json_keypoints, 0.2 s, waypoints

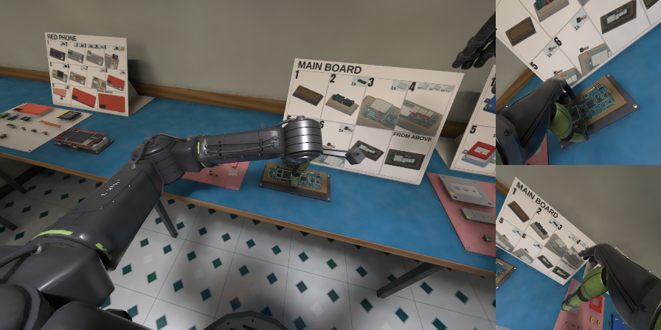R 533 -255 326, 0 0 -100, 100 0 0, 96, tips 15 -12 123, 21 106 124, 4 106 125, -13 107 122, -28 104 102. L 505 -6 33, 0 2 -100, -100 1 0, 29, tips 16 -17 107, 16 -77 107, 6 -43 73, -10 -40 64, -21 -39 58. Base. Head 16 44. Camera 101 21 442, 69 20 -70, 27 -96 0
{"right": {"points": [533.6, -254.7, 445.8, 475.4, -254.7, 325.9, 591.4, -254.6, 325.6], "thumb": [14.9, -11.9, 123.1], "index": [21.1, 105.6, 124.2], "middle": [3.9, 106.2, 125.3], "ring": [-12.6, 106.7, 121.6], "little": [-28.2, 104.3, 102.2]}, "left": {"points": [504.8, -9.1, 153.4, 480.9, -6.0, 33.4, 529.7, -6.4, 33.6], "thumb": [16.0, -16.5, 106.7], "index": [16.1, -77.1, 107.1], "middle": [6.2, -43.4, 73.2], "ring": [-9.8, -40.3, 64.1], "little": [-21.3, -39.0, 58.3]}, "base": [0.0, 0.0, 0.000], "head": [0.278, 0.769]}

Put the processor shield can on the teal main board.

{"right": {"points": [533.6, -254.7, 445.7, 475.4, -254.7, 325.7, 591.4, -254.7, 325.6]}, "left": {"points": [504.4, -9.2, 153.7, 480.4, -6.1, 33.6, 529.2, -6.4, 33.8], "thumb": [16.7, -15.7, 106.5], "index": [15.8, -77.3, 107.1], "middle": [6.2, -43.5, 74.1], "ring": [-9.8, -40.3, 65.8], "little": [-21.0, -39.1, 58.7]}, "base": [0.0, -0.1, 0.000]}
